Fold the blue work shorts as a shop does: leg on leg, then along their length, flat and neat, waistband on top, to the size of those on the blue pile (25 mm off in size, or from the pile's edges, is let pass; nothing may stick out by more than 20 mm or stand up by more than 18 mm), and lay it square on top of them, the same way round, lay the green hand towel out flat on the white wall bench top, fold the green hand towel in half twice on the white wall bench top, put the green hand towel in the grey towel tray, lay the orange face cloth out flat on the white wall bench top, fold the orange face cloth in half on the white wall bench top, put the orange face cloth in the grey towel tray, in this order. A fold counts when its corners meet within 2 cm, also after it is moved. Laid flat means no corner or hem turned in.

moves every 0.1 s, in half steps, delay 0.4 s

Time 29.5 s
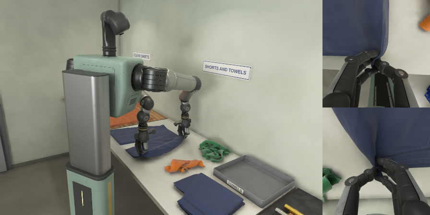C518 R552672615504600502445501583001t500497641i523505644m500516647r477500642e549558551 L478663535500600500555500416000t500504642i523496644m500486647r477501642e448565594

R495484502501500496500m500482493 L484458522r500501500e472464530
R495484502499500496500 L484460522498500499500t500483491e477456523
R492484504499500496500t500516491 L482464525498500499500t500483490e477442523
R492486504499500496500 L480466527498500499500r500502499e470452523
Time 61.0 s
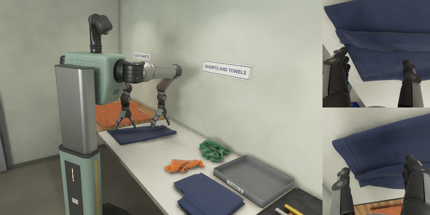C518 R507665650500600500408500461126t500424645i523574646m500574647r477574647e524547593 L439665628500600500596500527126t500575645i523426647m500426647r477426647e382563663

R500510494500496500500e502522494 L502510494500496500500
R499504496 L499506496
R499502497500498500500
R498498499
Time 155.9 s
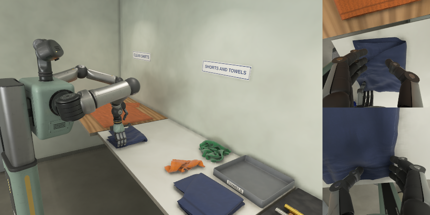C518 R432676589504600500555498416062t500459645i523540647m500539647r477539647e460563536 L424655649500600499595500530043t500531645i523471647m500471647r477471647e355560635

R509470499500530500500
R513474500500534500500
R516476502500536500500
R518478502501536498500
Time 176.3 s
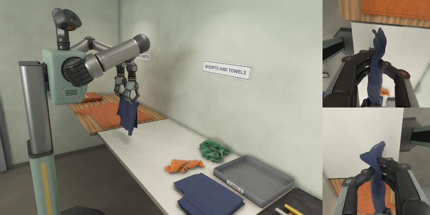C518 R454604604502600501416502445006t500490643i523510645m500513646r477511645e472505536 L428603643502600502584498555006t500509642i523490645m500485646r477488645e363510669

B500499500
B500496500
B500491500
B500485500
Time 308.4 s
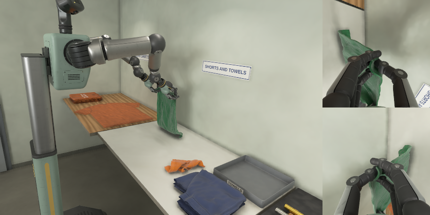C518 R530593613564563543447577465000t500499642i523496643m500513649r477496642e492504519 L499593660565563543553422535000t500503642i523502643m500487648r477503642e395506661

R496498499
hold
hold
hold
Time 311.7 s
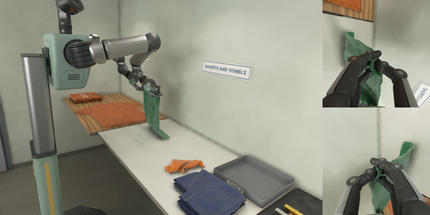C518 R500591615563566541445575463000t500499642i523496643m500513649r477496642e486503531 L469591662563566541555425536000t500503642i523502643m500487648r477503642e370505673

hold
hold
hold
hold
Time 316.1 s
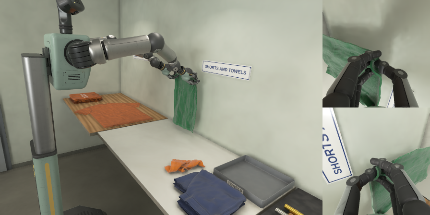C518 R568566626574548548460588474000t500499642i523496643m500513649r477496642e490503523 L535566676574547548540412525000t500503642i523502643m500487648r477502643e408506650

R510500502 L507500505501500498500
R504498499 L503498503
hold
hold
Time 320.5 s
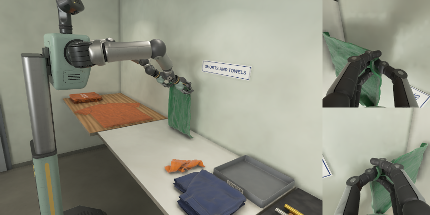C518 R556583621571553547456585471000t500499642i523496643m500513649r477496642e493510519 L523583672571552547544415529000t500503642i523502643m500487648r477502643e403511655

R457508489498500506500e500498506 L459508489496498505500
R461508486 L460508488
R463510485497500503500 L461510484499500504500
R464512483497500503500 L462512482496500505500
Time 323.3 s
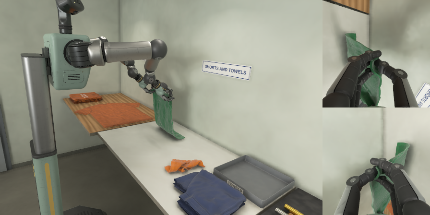C518 R522595609564564542446577465000t500499642i523496643m500513649r477496642e494511514 L488595659564564542553423535000t500503642i523502643m500487648r477502643e387509666

R495502496 L495502496
R492506493499500502500 L491506495499500502500
R488508491 L488510491
R484514490 L484514490
R481518487497500501500 L481518489497500501500
R478522484 L479522486
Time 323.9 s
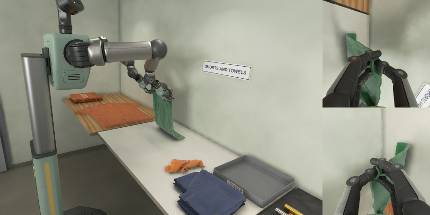C518 R521596608564564542446577465000t500499642i523496643m500513649r477496642e494511514 L488596659564564542553423535000t500503642i523502643m500487648r477502643e387509666

R476526483499500502500 L476526483499500502500
R473532480499500502500 L473532482499500504500
R470536478499500504500 L470534478e506516500
R466540477497500503500 L466538477499500502500e507514498
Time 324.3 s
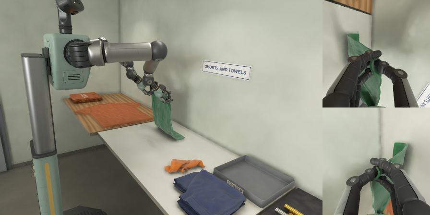C518 R518599606563565542445576464000t500499642i523496643m500513649r477496642e494513514 L485600657563566541555425536000t500503642i523502643m500487648r477502643e386511667

R465540474497502503500 L464542476497500503500
R464542476 L462544476497500503500
R461542478499500504500e497522508 L461542478499500504500
R462544476 L462544476499500504500
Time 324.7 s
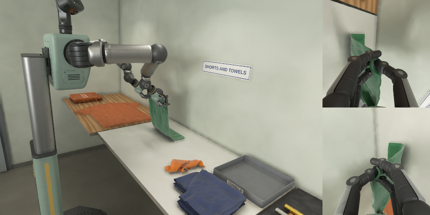C518 R513606603562567541444574463000t500499642i523496643m500513649r477496642e494517513 L480606654562567541556426537000t500503642i523502643m500487648r477502643e386514667

R465542474497500503500 L466542475497500503500e494536504
R465542474496500505500 L463544474497500503500e483548507
R463542474 L462542476499500504500
R462542476499500504500 L463542478499500504500
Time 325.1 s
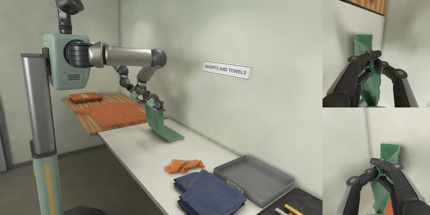C518 R504617597560569539442572462000t500499642i523496643m500513649r477496642e494523515 L471617648560569540558428538000t500503642i523502643m500487648r477502643e386520667

R464542476497500503500 L464542476497502503500
R465544474496500505500 L465542474497500503500
R464542476498500506500 L464542476496500505500e483542500
R464542476498500506500 L466542477496500505500e483542500
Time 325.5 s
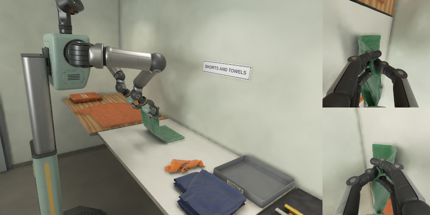C518 R497626593559571538440570461000t500499642i523496643m500513649r477496642e494528516 L464626643558571539560430539000t500503642i523502643m500487648r477502643e384527668

R464542476496500505500 L463542478496500505500
R466540477496500505500 L465540479498500506500
R466542475496500505500 L466542477498500506500e493532495
R466540475496500505500 L466542477496500505500e482538498
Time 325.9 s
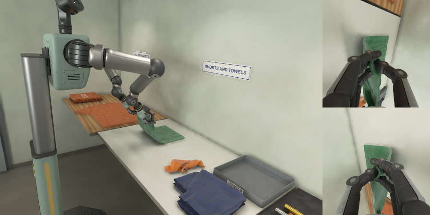C518 R490636588556574536438567459000t500499642i523496643m500513649r477496642e493535516 L457636638556574537562433541000t500503642i523502643m500487648r477502643e383534668

R466540477495500507500 L466542477495500507500
R464542476495500507500 L464542476495500507500
R468540478498500506500 L466538477496500505500e494526494
R466542477498500506500 L466542477496500505500e482534496
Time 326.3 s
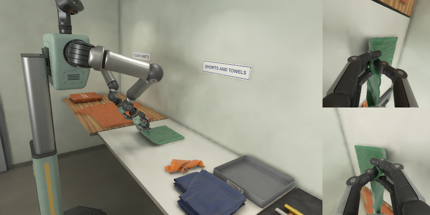C518 R482646583553577534435563458000t500499642i523496643m500513649r477496642e491541517 L449646634553577535565437542000t500503642i523502643m500487648r477502643e381541667

R466540477496500505500e491536488 L467540480496500505500
R464540476495500507500e490536486 L465540479496500505500
R468538476497500508500e491526497 L468538478496500505500e491526490
R470536478498500506500 L468538478495500507500e481534493
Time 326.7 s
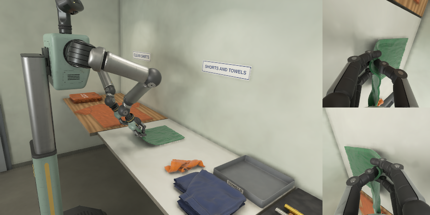C518 R475655578550581532432559456000t500499642i523496643m500513649r477496642e489547518 L441655629549581532568441544000t500503642i523502643m500487648r477502643e379548666

R473532482496500505500 L471532481497500508500e486528493
R475528482496500505500e492522493 L476528485496500505500e495520492
R478526484496500505500e494526481 L478526486497502503500
R482522485498500506500e495520485 L481522487499502504500
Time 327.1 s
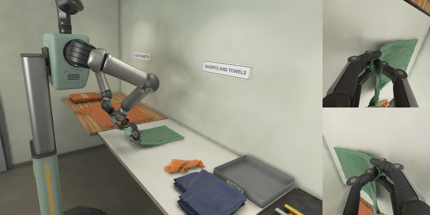C518 R467664573546584529430554454000t500499642i523496643m500513649r477496642e487554516 L434664624546584530570445546000t500503642i523502643m500487648r477502643e377554664

R485518488499500504500e495510496 L483516488499500504500
R488514491499500504500 L486512491497498503500
R490510492 L489510494
R491506495 L493508495499500502500
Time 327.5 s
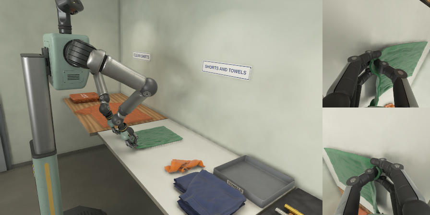C518 R461672570542587527427550453000t500499642i523496643m500513649r477496642e484561514 L428672621542586527573450547000t500503642i523502643m500487648r477502643e375560662

R495502496 L495504496
L496500499
hold
hold
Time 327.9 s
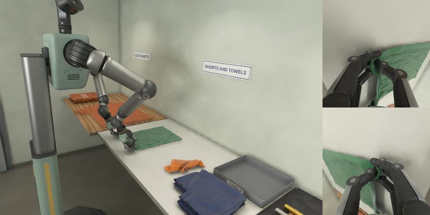C518 R459675568540588526426548452000t500499642i523496643m500513649r477496642e483562514 L426675619540588526573452548000t500503642i523502643m500487648r477502643e375561661

hold
hold
L500498500
R500500500
L500500500
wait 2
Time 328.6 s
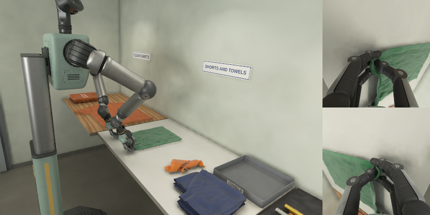C518 R459675568540588526426548452000t500499642i523496643m500513649r477496642e483562514 L426675619540588526573452548000t500503642i523502643m500487648r477502643e375561661

hold
R497500497t500510494i500501500m500482493r500501500 L496498499t500491495i500499500m500516494r500501500
R498500495t500503498i500505502m500487495r500505502 L494498498t500497499i500495502m500511496r500496502
R498498493t500493502i500512504m500495497r500512504 L494498498t500508502i500487503m500503497r500488503e491504501
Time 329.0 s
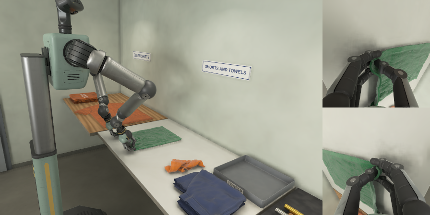C518 R459675568540588526426548452000t500499642i523496643m500513649r477496642e483562514 L426676619540588526573452548000t500503642i523502643m500487648r477502643e375561661

R498498493t500493503i500510504m500494498r500510504 L494498498t500508503i500490504m500504498r500490503e487506502
Rt500489503i500510502m500497497r500512503 L494498498t500512504i500489503m500501498r500488503e490504503
R497498497i500504501m500495497r500505502 L495498496i500496502m500501499r500495502
R498498495t500490501i500506500m500499497r500505500 L495498496t500509501i500494500m500497499r500494500
R498498495499498502500t500496501i500502500m500500499r500501500 L495498496t500502500i500498500m500499500r500499500
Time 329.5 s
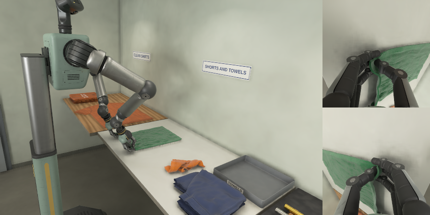C518 R459675567540588526426548452000t500496643i523503645m500513649r477503645e483562514 L425676619540588526574452548001t500506642i523495645m500487648r477495645e374562661

R495498492t500496500i500505500m500505500r500504499 L491496495t500503500i500496500m500496501r500496500
R491496488500500500500t500500499i500503500m500504501r500502500 L487494495t500500499i500498500m500498500r500498500
R488494487t500497499i500506500m500506501r500506500 L483494494t500503500i500495500m500495500r500495500
R488494487t500499500i500502500m500502501r500502500 L483494494t500500499i500499500m500499500r500499500e486502503
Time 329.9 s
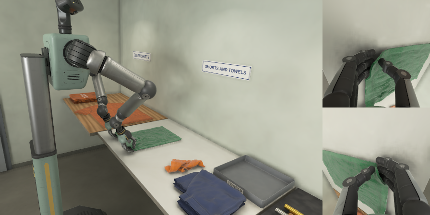C518 R458675567540588526426548452006t500486645i523510646m500509646r477510647e484562514 L424675619540588526573452548011t500516646i523488647m500488646r477487647e373562662

R490494488t500496500i500505500m500505500r500505500 L485494495t500504500i500496500m500496500r500496500e486502503
R490494488t500498500i500502500m500502500r500502500 L485494495t500501500i500499500m500499500r500499500
R486492486497500501500t500495500i500505500m500505500r500505500 L484490492499500502500t500505500i500495500m500495500r500496500
R482488485t500493500i500507500m500507500r500507500 L481488489t500507500i500493500m500493500r500493500
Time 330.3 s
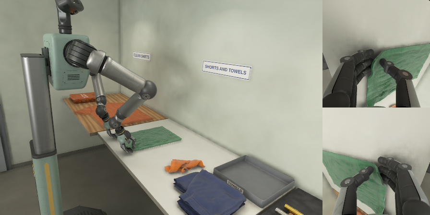C518 R456675565539588526426547452013t500484645i523515646m500514646r477514646e484562513 L421674618540588526573452548016t500518645i523484647m500484647r477484647e371562662

R482486485499500504500t500490500i500509500m500510500r500510500 L479488486497500503500t500509500i500491500m500491500r500491500
R481486482499500504500 L479486488497500503500
R482486485497500503500 L479486488499500504500
R482486485497500503500i500502500 L479486488499500504500
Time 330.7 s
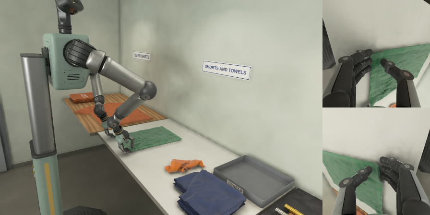C518 R454673562539588525426547451018t500481645i523518646m500517647r477517646e484562511 L419673617539588526574453548020t500519645i523482647m500482647r477482647e370561663

R489476490495500507500 L486476491495500507500
R493466495494500511500 L494466494492500510500
R496460499494500511500 L497462497491500512500
R496462499492500510500 L496462499494500511500
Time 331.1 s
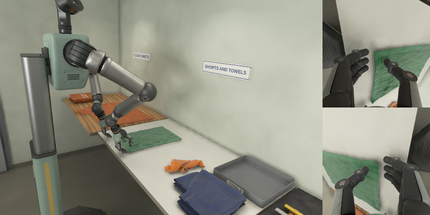C518 R450670559537590524425544450037t500472645i523526646m500527647r477527647e484564507 L414670614537590524575456549037t500528645i523473647m500474647r477473647e366561664

R497462497492502510500 L498460499494500511500e500500500
R497464497492502510500 L497464497494500511500
R499476497 L498478499
L498492499499500504500
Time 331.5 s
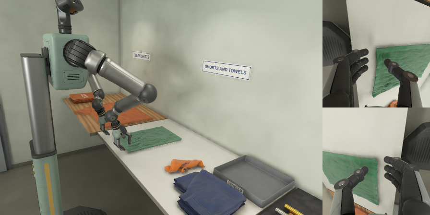C518 R449664558531593521423537449038t500471645i523527647m500527647r477527647e485564502 L412664613531593520578463551037t500528645i523473647m500473647r477473647e359562665

hold
hold
R500498500499496502500t500498500i500502500m500502500r500502500 L501498498500504500500t500502500i500499500m500498500r500499500
R502498501497492501500i500503500 L502498501499508502500t500503500i500497500m500497500r500497500
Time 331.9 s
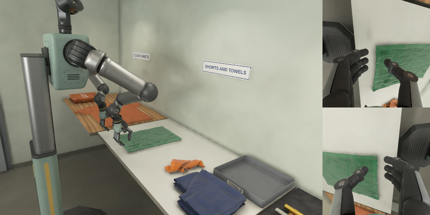C518 R448657557525596516420529448038t500471645i523527647m500527647r477527647e486562502 L412657613525595516580470552038t500528645i523473647m500473647r477473647e359562666

R504498501497488501500t500498500m500502500 L503498503501512504500
R505498504495482502500 L505498504500518506500
R507498505494476506500 L507498505499524508500
R509498505492472505500 L508498507499528508500
